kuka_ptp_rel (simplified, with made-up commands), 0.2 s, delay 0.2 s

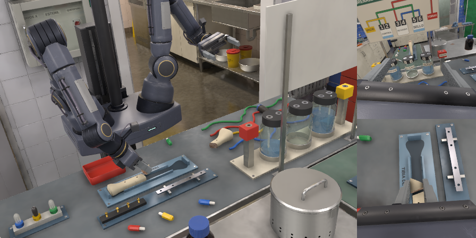R joints -9 39 -15 113 44 39 50, 420 -84 57, 0 60 -80, 100 0 0, 27. L joints 74 -15 -26 140 75 91 17, 238 398 307, 100 -4 -8, -6 -96 -28, 110. Torso joints 538. Base. Camera 1341 -429 741, -78 41 -47, 51 86 -9

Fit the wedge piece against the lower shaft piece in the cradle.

R: PTP_REL {A1 0.52, A2 0.59, A3 0.27, A4 0.10, A5 0.32, A6 -0.69, A7 -0.81}
R: GRIP(0.0)
